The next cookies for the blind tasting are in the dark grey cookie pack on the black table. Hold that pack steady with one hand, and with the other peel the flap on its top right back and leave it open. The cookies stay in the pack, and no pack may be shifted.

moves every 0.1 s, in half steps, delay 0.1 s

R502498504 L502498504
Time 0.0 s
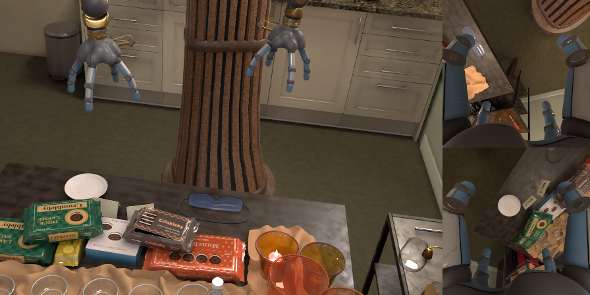C535 R416723635505600492478493403195t500390679i609500679m500609679r391500679e399669743 L562725687490599490476507597196t500610679i610500679m500390679r390500679e665625723

R502498504
L502498502
R502496502e497502492 Le500502498
Re497506492
Re497508492 Le502506498
Re495508492 Le502506498
Re495512490 Le502508496
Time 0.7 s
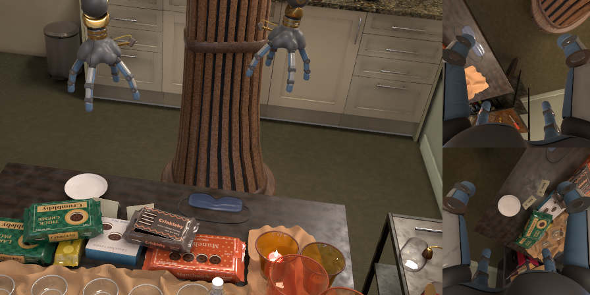C535 R416723635505600492478493403195t500390679i609500679m500609679r391500679e399671743 L562725687490599490476507597196t500610679i610500679m500390679r390500679e665625723

Re495514490 Le502510496
Re493514489 Le502510496
Re493516489 Le504512496
R502496504e493518489 Le504512496
Re491520487 Le504514496
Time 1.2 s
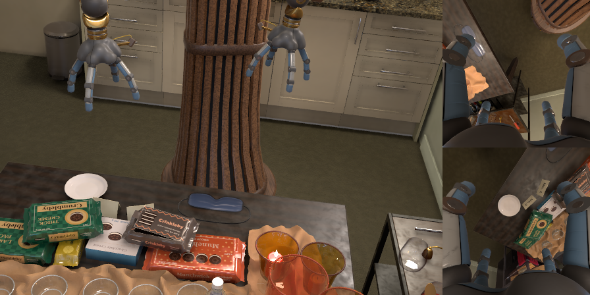C535 R416723635505600492478493403195t500390679i609500679m500609679r391500679e397676741 L562725687490599490476507597196t500610679i610500679m500390679r390500679e666629722

Re491520487 Le504514496
Re491522485 Le504516496
R500496502e491522485 Le504516496
Re491524485 Le504516496
Re490524483 Le504516496
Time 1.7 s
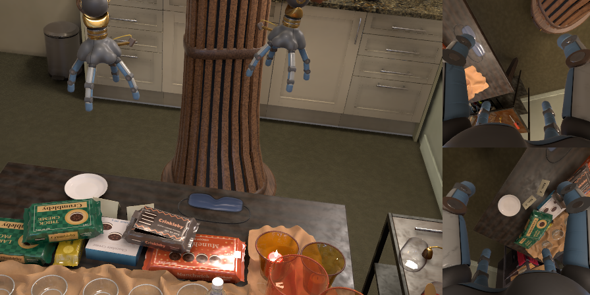C535 R416723635505600492478493403195t500390679i609500679m500609679r391500679e394683739 L562725687490599490475507597196t500610679i610500679m500390679r390500679e667633722

Re490524483 Le504518496
Re490524483 Le504518496
Re490524483 Le502518496
Re490524483 L502498504e502518496
Re490522483 Le502518496
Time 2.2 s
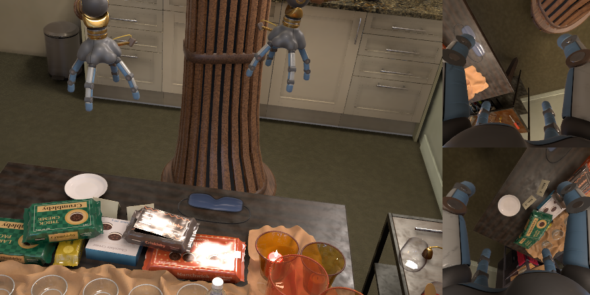C535 R416723635505600492478493403195t500390679i609500679m500609679r391500679e391690736 L562725687490599490476507597196t500610679i610500679m500390679r390500679e669638721

Re492522483 Le502518496
Re492522483 Le502518496
Re492522481 Le502518496
Re492522481 Le502518496
Re492520481 Le500518496
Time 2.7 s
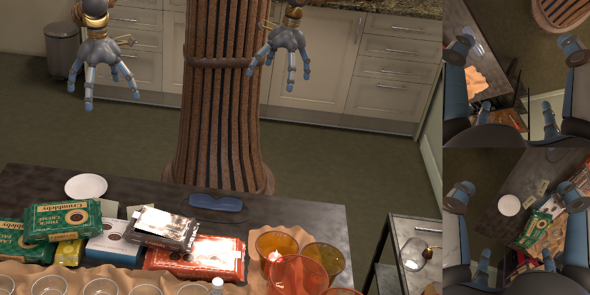C535 R416723635505600492478493403195t500390679i609500679m500609679r391500679e389697732 L562725687490599490476507597196t500610679i610500679m500390679r390500679e669643720

Re490516483 Le500518496
Re486512483 Le500518498
Re483508485 Le500518498
Re481504486 Le500518498
Re481504486 Le500518498
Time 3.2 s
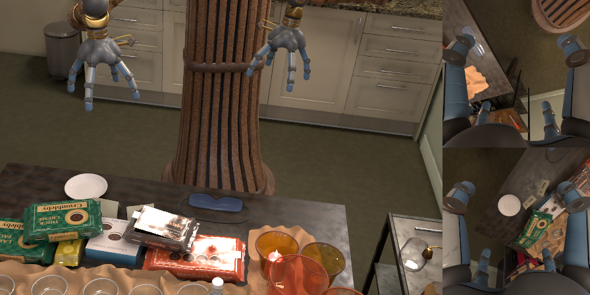C535 R416723635505600492478493403195t500390679i609500679m500609679r391500679e386700730 L562725687490599490476507597196t500610679i610500679m500390679r390500679e670646720

Re483504485 Le500518498
Re485504487 Le500518498
Re485504487 L500500502e498516498
Re487506487 Le498518498
Re489506487 Le500518498
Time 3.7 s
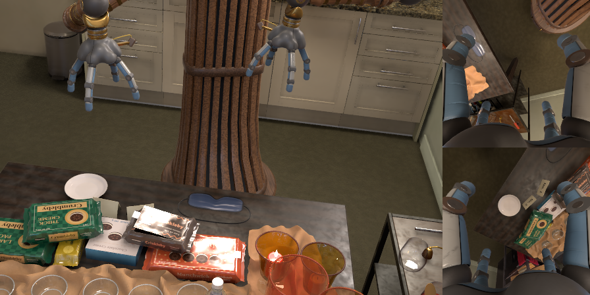C535 R416723635505600492478493403195t500390679i609500679m500609679r391500679e381701727 L562725687490599490475507597196t500610679i610500679m500390679r390500679e670651720

Re491504489 Le500514500
R502500504e491502491 Le500512500
Re493502493 Le500512500
Re495502492 Le498512500
L502502502
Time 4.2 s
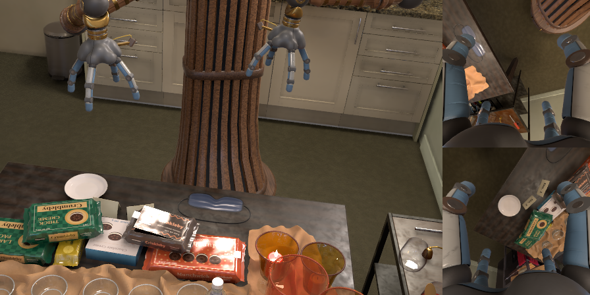C535 R416723635505600492478493403195t500390679i609500679m500609679r391500679e378702725 L562725687490599490475507597196t500610679i610500679m500390679r390500679e670654720

Re497500494 Le498508498
hold
Re499502494 Le498508498
R500498502
hold
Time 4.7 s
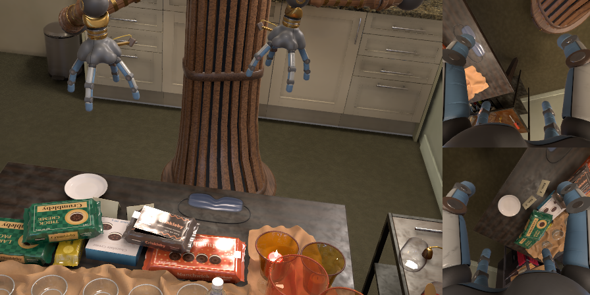C535 R416723635506600492478493403195t500390679i609500679m500609679r391500679e377703725 L562725687490599491475507597196t500610679i610500679m500390679r390500679e670656720

hold
hold
hold
R502506504e502508496 L502506504e500510498
R502518504e502520496 L502520504e500524498
R502532502e502532496 L500532502e498536498
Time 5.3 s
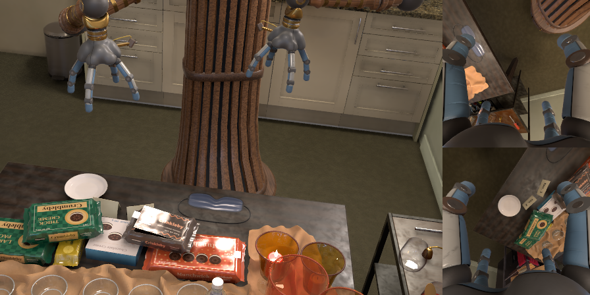C535 R416724635506600492478493403195t500390679i609500679m500609679r391500679e377703725 L562726687490599490476507597196t500610679i610500679m500390679r390500679e670656720

R502542502e502540496 L500542502e498542498
R502550502e504548498 L502552502e500550498
R502544502e504546498 L502548504e500548500
R502538504e502540496 L502540504e500544500
R502536504e502540496 L502538504e500542498
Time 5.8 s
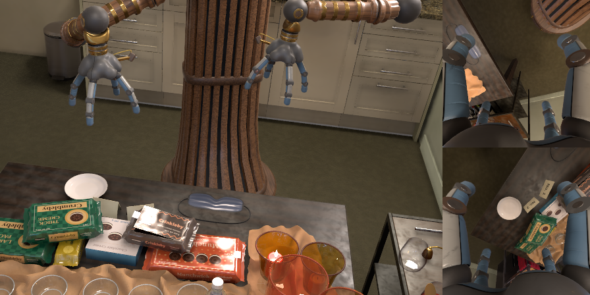C535 R416738635506600492478493403195t500390679i609500679m500609679r391500679e377717725 L562740687490599490476507597196t500610679i610500679m500390679r390500679e670670720

R500538504e502540496 L500538504e498542498
R500538502e502540496 L500540502e498542498
R502538502e502540496 L502540502e500544498
R502536502e502538496 L502538502e500542500
R502538504e502540496 L502538504e500542500
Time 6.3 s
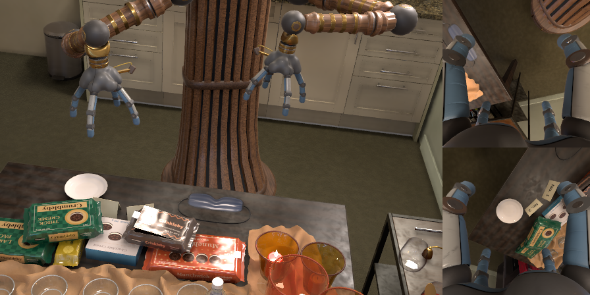C535 R416748635506600492478493403195t500390679i609500679m500609679r391500679e377726725 L562750687490599490475507597196t500610679i610500679m500390679r390500679e670679720

R502538504e502540496 L502538504e498542498
R502536502e502540496 L500538502e498542498
R502536502e502538496 L500538502e498542498
R502532502e501536494 L502534502e500538500
R500520504e499526494 L502522502e500528500
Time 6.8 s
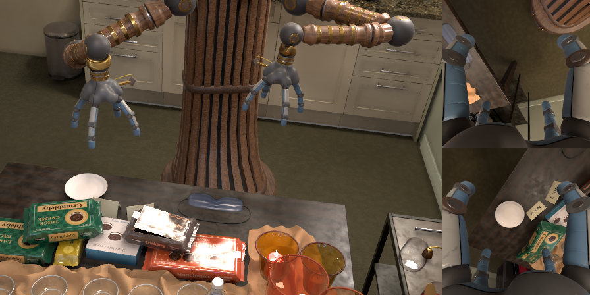C535 R416759635506600492478493403195t500390679i609500679m500609679r391500679e377737725 L562761687490599491476507597196t500610679i610500679m500390679r390500679e670690720

R500506504
hold
R502498502
hold
hold
R502498498500502498500t500503500i498500500m500498500r502500500e498492496 L496500498498502500500t500497500i497500500m500503500r503500500
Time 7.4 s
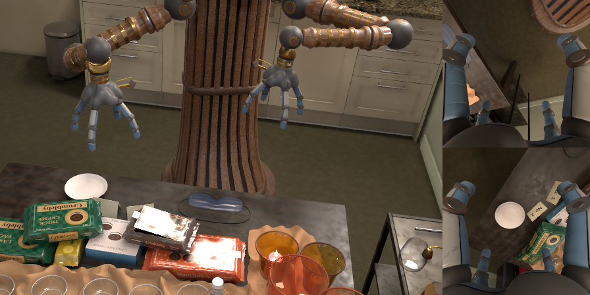C535 R416760635506600492478493403195t500390679i609500679m500609679r391500679e377740725 L562763687490599490475507597196t500610679i610500679m500390679r390500679e670693720

R503498492500504496500t500508500i492500500m500492500r508500500e495482494 L487500491496504498500t500492500i491500500m500509500r509500500
R502498482499508494500t500512500i488500500m500488500r512500500e491470493 L476498482494508499500t500488500i488500500m500512500r512500500
R502498472499512492500t500510500i489500500m500489500r511500500e491464489 L465498473492510497500t500490500i489500500m500511500r511500500
R503498462501514488500t500507500i489500500m500489500r511500500e494462482 L455498464488514497500t500493500i489500500m500511500r511500500
R504496455501516486500t500505500i489500500m500489500r511500500e498460478 L446496457486516495500t500495500i489500500m500511500r511500500
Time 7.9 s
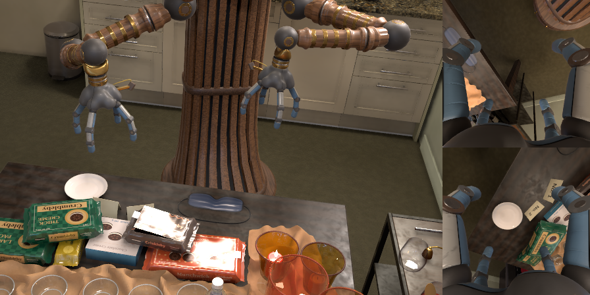C535 R417760629510599492471495405173t500404679i596500679m500596679r404500679e374732723 L555762682491599486482512598173t500596679i596500679m500404679r404500679e662692712

R504496451501520486500t500505500i489500500m500489500r511500500e500464480 L440498455484518495500t500495500i489500500m500511500r511500500
R506496449499520484500t500506500i489500500m500489500r511500500e504466476 L437498451482520496500t500493500i489500500m500511500r511500500
R507498447499520484500t500507500i489500500m500489500r511500500e506470475 L437500449482520496500t500492500i489500500m500511500r511500500
R507498447499520484500t500508500i489500500m500489500r511500500e512484473 L437500449484520495500t500492500i489500500m500511500r511500500
R507498447499520484500t500509500i489500500m500489500r511500500 L437500449484520495500t500491500i488500500m500512500r512500500
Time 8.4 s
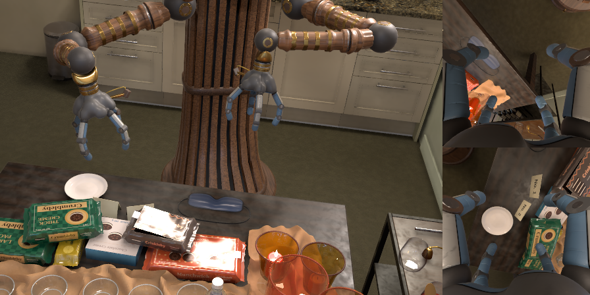C535 R418760616522597491455502411149t500412679i580500679m500580679r420500679e375724718 L540762669492596474499526597148t500587679i580500679m500420679r420500679e649689702

R505500447499522484500t500509500i489500500m500489500r511500500 L437500449482520496500t500491500i488500500m500512500r512500500
R507502447499522484500t500509500i488500500m500488500r512500500 L437502449482520496500t500491500i488500500m500512500r512500500e443496471
R510502449499520484500t500509500i488500500m500488500r512500500 L437502449482520496500t500491500i488500500m500512500r512500500e441496473
R510502449499520484500t500509500i488500500m500488500r512500500 L439504447482520496500t500491500i488500500m500512500r512500500e442502475
R508504449501522484500t500511500i494500500m500494500r506500500 L439504447482520496500t500489500i488500500m500512500r512500500e442508477
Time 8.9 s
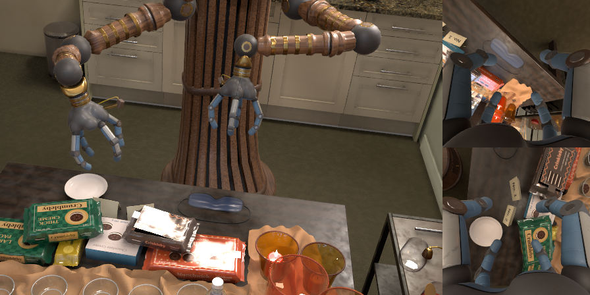C535 R420761599536592486438512422113t500428679i561500679m500561679r439500679e382725708 L521763652491591460521541589112t500571679i560500679m500440679r440500679e628688692

R510506449501522484500t500512500i495500500m500495500r505500500 L439506447482520496500t500488500i489500500m500511500r511500500e442510479
R512506449499520484500t500512500 L439508447482520498500t500488500i494500500m500506500r506500500e446506483
R512508449499520484500t500506498i488500497m500488497r512500497 L439508447482520498500t500487500i496500500m500504500r504500500
R512508451499520484500t500502500i499500500m500499500r501500500 L441508447482520496500t500497499i495500499m500505499r505500499
R514510451499522486500t500502500i502500500m500502500r498500500 L441512447482520496500t500489496i481500494m500519494r519500494e447512487
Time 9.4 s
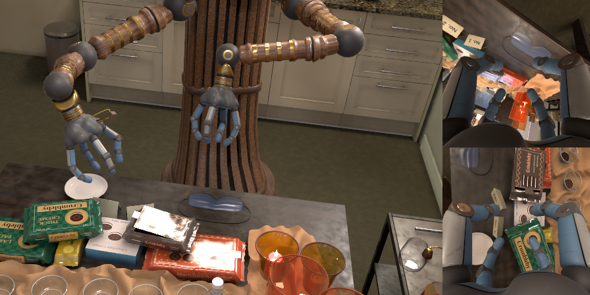C535 R423763585545587480428523435089t500444679i553500679m500553679r447500679e387727701 L505765637487585450537551578083t500554679i549500679m500451679r451500679e616689688

R514514453499522486500 L441514447482520496500t500495500i499500500m500501500r501500500
R516514452499522484500 L443514447482520496500t500492499i492500498m500508498r508500498
R516516452501522484500 L443518447482520496500t500501502i509500503m500491503r491500503e447526491
R518520454501520486500 L445520447482520498500e449522492
R518522458499520486500 L447522446482520498500t500502501e451524494
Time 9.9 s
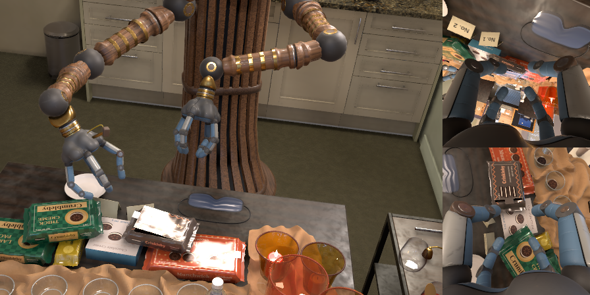C535 R427767569554579470420536452089t500445679i554500679m500554679r446500679e397730693 L486770620481577439555560558068t500546678i542500678m500458678r458500678e598693684

R519524462499522484500 L449524446484520495500e451528496
R521524464499520484500 L449526450484520495500e449534496
R521526470499518486500 L456528454484518497500i501500500m500499500r499500500e456534498
R522526474499518488500 L462530457486516497500
R518528480499516490500 L469530463488516497500
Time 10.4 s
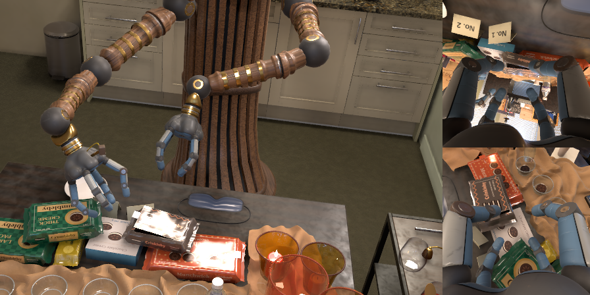C535 R432774559558572461419547466089t500445679i554500679m500554679r446500679e402734691 L473776606473569433565564540074t500547679i547500679m500453679r453500679e588698684

R519522486499514490500 L473526466488514497500
R517520492499512492500 L480524474490510499500
R514516495499510494500 L486520479492508499500
R510510497500506496500 L493514487494506499500
R506504499500502498500 L497508492496504500500
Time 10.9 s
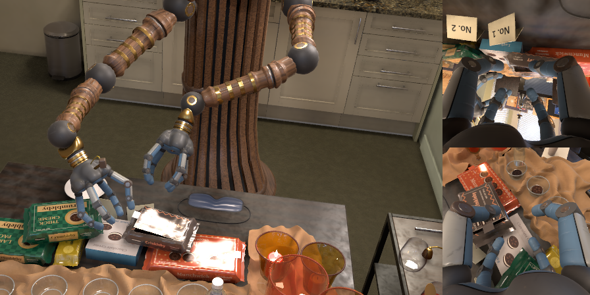C535 R436781554559567454420555476089t500445679i554500679m500554679r446500679e405741691 L465783597468564430571565526075t500547679i547500679m500453679r453500679e580705684

R504500504500502498500
R502498504
hold
hold
hold
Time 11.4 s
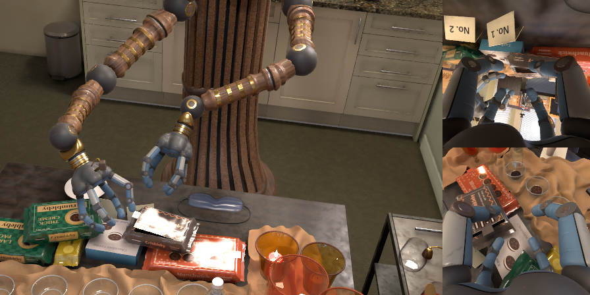C535 R436782554559566453420556478089t500445679i554500679m500554679r446500679e405742691 L464784596466563430572565524075t500547679i547500679m500453679r453500679e580707684

hold
R503496506
R505494508 L505496506e494496501
hold
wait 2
R502496502
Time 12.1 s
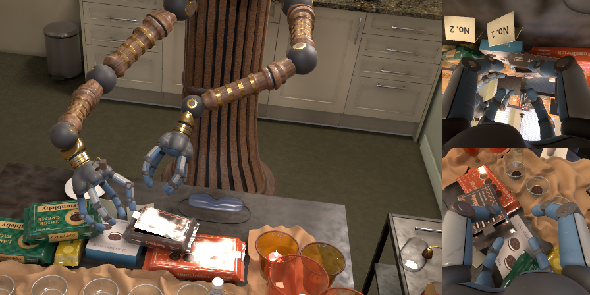C535 R437782554559566453420556478089t500445679i554500679m500554679r446500679e405743692 L465784596466563430572565524075t500547679i547500679m500453679r453500679e580706684

Lt500496500i495500500m500505500r505500500
R503500506 Lt500490500i489500500m500511500r511500500
R505506508 Lt500488500i487500500m500513500r513500500
R509512509 Lt500488500i487500500m500513500r513500500
R513514509 Lt500497499i495500498m500505498r505500498
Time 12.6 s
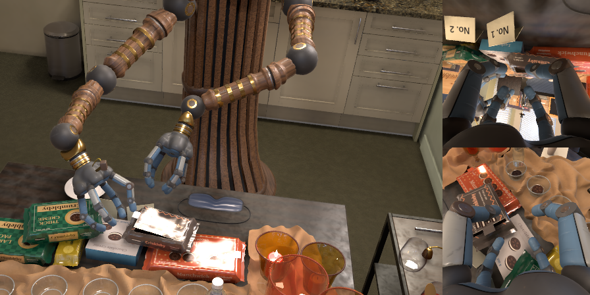C535 R437783555559566453420556478089t500445679i554500679m500554679r446500679e405744693 L465784596466563430572565524049t500534679i534500679m500465679r465500679e580706684

R517514507 Lt500489495i483500492m500517492r517500492
R519510506 Lt500496500i497500500m500503500r503500500
R522506504 Lt500493497i490500496m500510496r510500496
R520502502 L500498502t500486493i479500489m500521489r521500489
R516498501 Lt500503502i504500502m500496502r496500502
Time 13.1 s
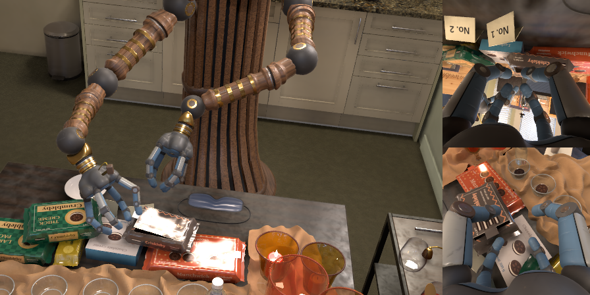C535 R442787556559566453420556478089t500445679i554500679m500554679r446500679e406747693 L464784596466563430572565524020t500522674i518500672m500482672r482500672e580706684

R512496501 L500498502t500499501i498500500m500502500r502500500
R508492501 Lt500509506i515500508m500485508r485500508
R506490503 L500498500
R506490503 L498498498t500505502
R506492501 L498498498
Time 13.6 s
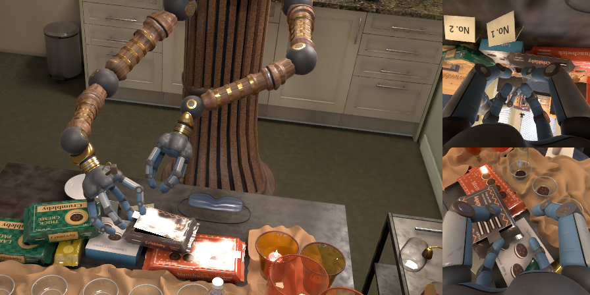C535 R444786555559566453420556478089t500445679i554500679m500554679r446500679e406747693 L464784596466563430572565524037t500529679i528500678m500472678r472500678e579706684

R508490501 L496500498
R510490501 L496500498
R510490501 L494500497
R510492497 L493500493
R507494485502502500500 L491500493
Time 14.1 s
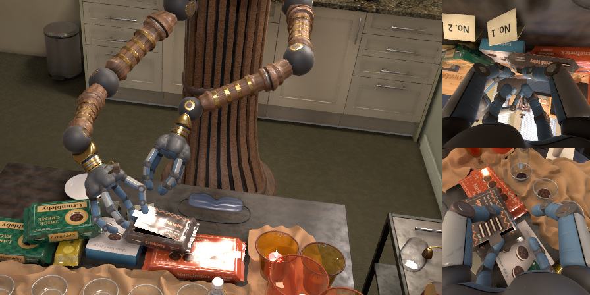C535 R446784555559566453420556478089t500445679i554500679m500554679r446500679e407746692 L462785594467563430572565524039t500529679i529500679m500471679r471500679e576707684

R503498472502504498500 L491500491
R498498460504504498500 L489500489
R494500458504504498500 L487502489
R495496466504504498500 L489502489
R496500480502504498500 L489502489
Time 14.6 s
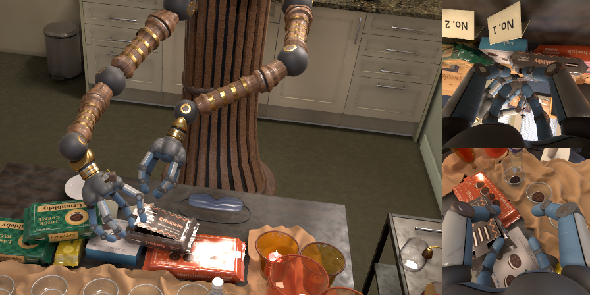C535 R445785545560566454421559482089t500445679i554500679m500554679r446500679e415739683 L459786590467563430572565524039t500529679i529500679m500471679r471500679e572708685

R497504494 L487500489
R498508504 L487502491
R501508506 L489502493
R500506504 L493500495e476506506
R502502504 L498498496e478504504
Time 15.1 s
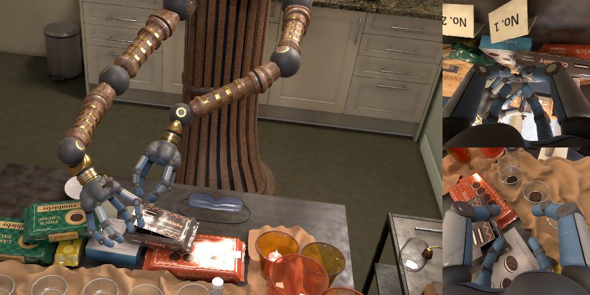C535 R444787543560566454421559483089t500445679i554500679m500554679r446500679e419736680 L455787587467563430572565524039t500529679i529500679m500471679r471500679e566711686

R505500506 L500498498e482506504
L500498502
hold
hold
Rr498501501
L500498502500500498500t500496500i497500500m500503500r503500500
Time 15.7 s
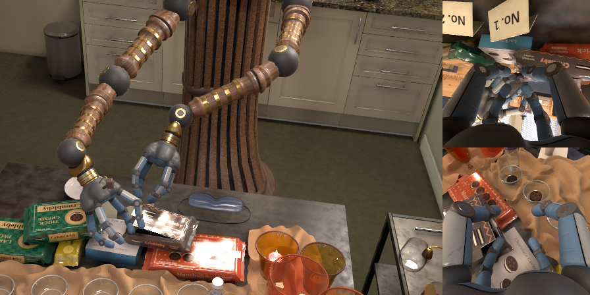C535 R445788543559566454421559483089t500445679i554500679m500554679r447499678e419736680 L455787586467563430572565524039t500529679i529500679m500471679r471500679e565710686

L494502499499500490500t500497499i496500498m500504498r504500498
Rr497501501 L490502495497500488500t500499500i499500500m500501500r501500500
L491498489497500492500t500499500i499500500m500501500r501500500
R502498504 L496498480t500498499i497500499m500503499r503500499
L498498476t500501500i500500501m500500501r499500500
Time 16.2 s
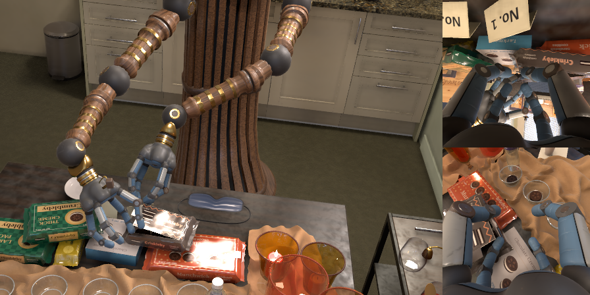C535 R444788543559566454421559483089t500445679i554500679m500554679r446499679e419736680 L453788583471564429576561523032t500526678i526500678m500474678r474500678e557711688

Rr496502500 L498498476t500498500i497500499m500503499r503500499
L496496478t500501501i501500501m500499501r499500501
L496494482500498502500t500498499i497500498m500503498r503500499
L501490488503494506500t500500501i501500501m500499501r499500501
Rr496503501 L503482494505488514500
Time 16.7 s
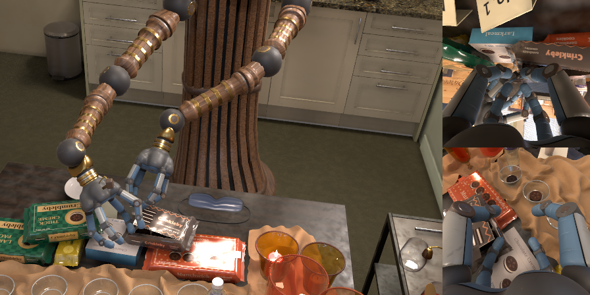C535 R444788543559566454421559483089t500445679i554500679m500554679r446499678e419736680 L451788577471564429575561525030t500525678i524500678m500476678r476500678e551714691

L508472497508478523500t500501501
L514462497511470531500e500488498
L520454498515464537500
L526448500518460541500
Rr496503501 L538448497520458542500
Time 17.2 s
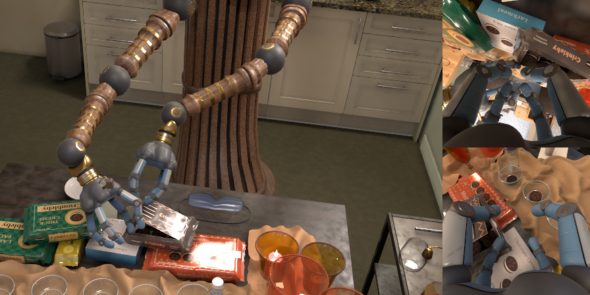C535 R444788543560566454421559483089t500445679i554500679m500554679r446500678e419736679 L454779575472564429547574548032t500526679i526500679m500474679r475500679e553710690

L544446494522456542500
Rr495503502 L551450491522456542500
L555454491520456540500e529490489
L559460489519458536500e534490495
L559466489517462535500e532496493
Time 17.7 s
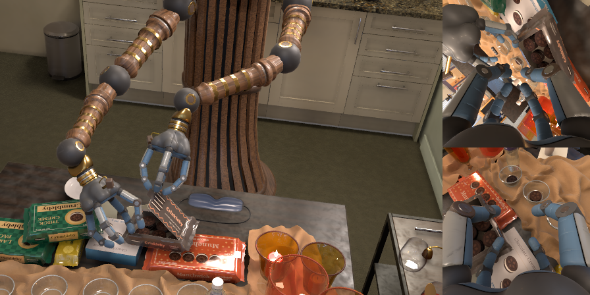C535 R444787543560566454421559483089t500445679i554500679m500554679r446500679e419736679 L467766572476568430491570571032t500526679i526500679m500474679r475500679e566706686

L563476488517464531500e532500495
L567482488515466529500
Rr495503501 L565490488510468527500
L565496488508468525500
L561504491506470528500
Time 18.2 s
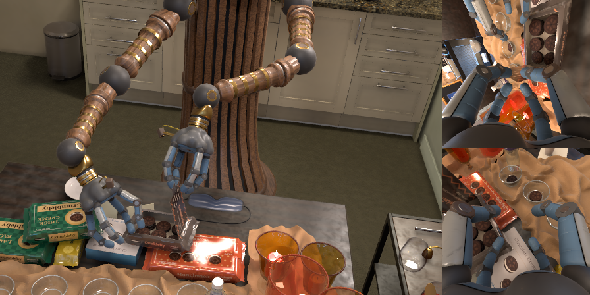C535 R444787543560566454421559483089t500445679i554500679m500554679r446500679e419736679 L485761568479570432450552569032t500526679i526500679m500474679r475500679e579706684

L563508490504472528500e542522498
Rr494503500 L562512493502470528500e547522504
L560516495501470530500
L558522495501470532500
L556526495501468536500
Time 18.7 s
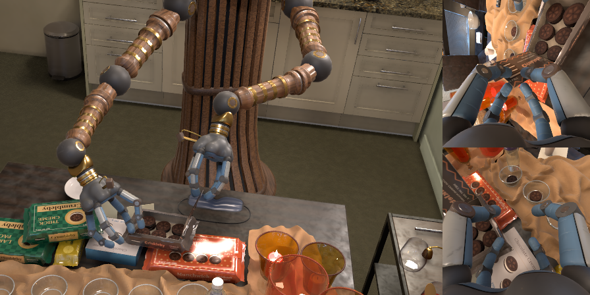C535 R444787543560566454421559483089t500445679i554500679m500554679r445500678e419736679 L503765565479566428418528550032t500526679i526500679m500474679r475500679e596715685

Rr494503501 L552534497499466538500
L548540498500466540500e529562515
L542540498502466542500
L536540499504466540500
L528542500503470538500
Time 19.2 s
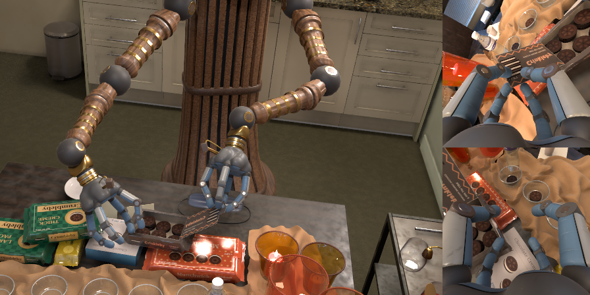C535 R444787543559566454421559483089t500445679i554500679m500554679r445500678e419736679 L515776564480560423402492520032t500526679i526500679m500474679r475500679e606732690

L520536500503474534500e492570523
L518530502504476528500e482570524
Rr495504502 L514526503504480522500e478560522
L508516501501488516500e479542516
L504508502501494508500e483526512
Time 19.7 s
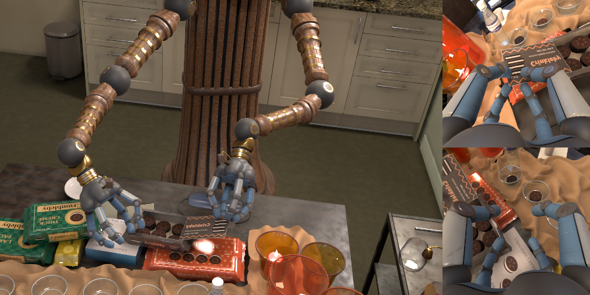C535 R444787543560566454421559483089t500445679i554500679m500554679r445500679e419736679 L519784563481558421405469500032t500526679i526500679m500474679r475500679e604746695

L502502504e486510503
L500500504498498500500e490502499
Rr494503501
hold
hold
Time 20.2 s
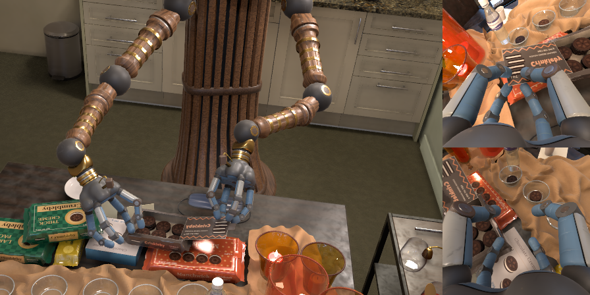C535 R444787543560566454421559483089t500445679i554500679m500554679r445500679e419736679 L519785563481558421406467498032t500526679i526500679m500474679r475500679e603750697

L503494506t500504500i504500500m500496500r496500500
L503490514t500509500i510500500m500490500r490500500e495512507
L506490524t500514500i515500500m500485500r485500500e495530514
L507490532t500516500i517500500m500483500r482500501e496540520
L510488539t500515500i516500500m500484500r484500501e498542524
L508486545r490500500e506534524
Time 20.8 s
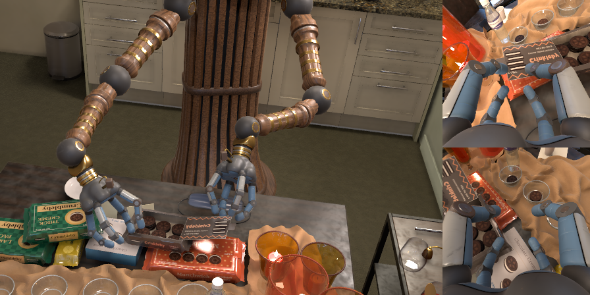C535 R444787543560566454421559483089t500445679i554500679m500554679r445500679e419736679 L520783569481558421406467499066t500543679i542500679m500458679r458500679e604759702

R504498504 L509482551500500500500
R504496504 L509476555
R506492503 L505472558
R506488501r495502500 L505468556e519510510
R508486501 L503464554e511512511
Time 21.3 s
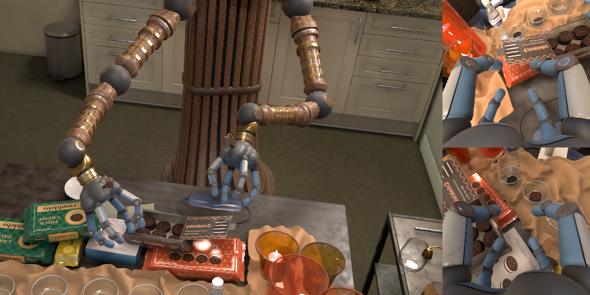C535 R445787543559566454421559483089t500445679i554500679m500554679r443502679e419735679 L522777583481558421406467499080t500550679i550500679m500450679r451500679e610765708

R508480501r499500500 L503460552e491524517
R504472504r504498500 L498458550
R501462508 L496458547
R497446516e478484506 L498456540
R494434523r502499499 L495458537
